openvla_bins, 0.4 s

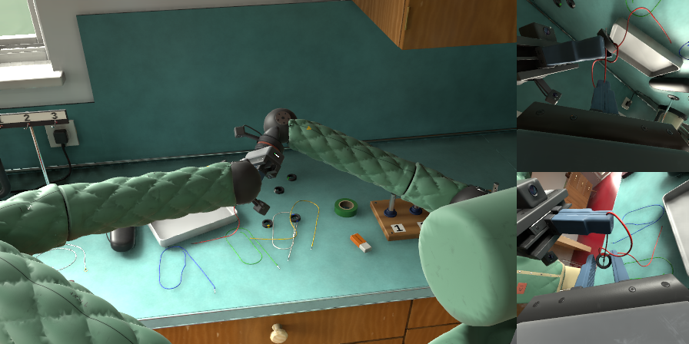R -33 55 1229, -43 82 -38, -52 12 85, 28. L -79 18 1221, -20 -1 98, -81 57 -16, 0. Camera 889, -2 -83 -56

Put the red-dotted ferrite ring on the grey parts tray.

128 128 128 128 128 128 42 144 149 126 153 144 102 0
